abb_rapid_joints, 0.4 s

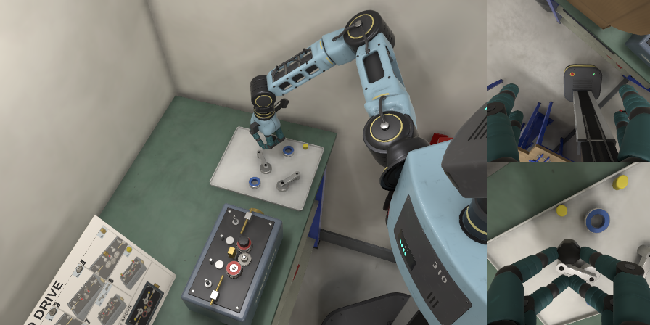R joints 65 111 -100 100 93 -55 -130, 245 -586 918, 0 0 -100, -47 88 0, 20, tips 19 -18 130, 19 19 131, -19 6 127, -19 -6 127. L joints 113 51 -86 117 -67 102 -20, 378 161 1217, 0 0 -100, 0 -100 0, 112, tips 19 66 131, 19 -66 131, -19 -66 131, -19 66 131. Torso joints 794. Base. Camera 419 207 1978, -7 -57 -82, -96 25 -10
T_ROB_R: MoveAbsJ [64.8,110.9,-99.7,100.5,93.2,-55.5,-130.2], vmax, fine, tool0;
T_ROB_R: g_MoveTo 20.2;
T_ROB_R: Set_thumb [18.6,-17.9,130.3];
T_ROB_R: Set_index [18.6,18.5,130.7];
T_ROB_R: Set_middle [-18.6,6.1,127.1];
T_ROB_R: Set_ring [-18.6,-6.2,127.2];
T_ROB_L: MoveAbsJ [113.0,50.6,-85.7,117.0,-66.5,102.5,-20.3], vmax, fine, tool0;
T_ROB_L: g_MoveTo 111.7;
T_ROB_L: Set_thumb [18.6,66.1,131.0];
T_ROB_L: Set_index [18.6,-66.1,131.0];
T_ROB_L: Set_middle [-18.6,-66.1,131.0];
T_ROB_L: Set_ring [-18.6,66.2,131.0];
Set_torso [794.4];
Set_base [0.0,0.0,0.0];

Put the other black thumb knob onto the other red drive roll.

T_ROB_R: MoveAbsJ [66.3,112.0,-89.2,116.9,88.2,-67.1,-132.9], vmax, fine, tool0;
T_ROB_R: g_MoveTo 5.5;
T_ROB_R: Set_thumb [18.7,-6.2,126.3];
T_ROB_R: Set_index [18.6,0.4,123.8];
T_ROB_R: Set_middle [-18.6,0.8,124.8];
T_ROB_R: Set_ring [-18.6,-0.6,124.7];
T_ROB_L: MoveAbsJ [113.0,50.5,-85.7,117.0,-66.5,102.5,-20.3], vmax, fine, tool0;
Set_base [0.1,0.0,0.0];
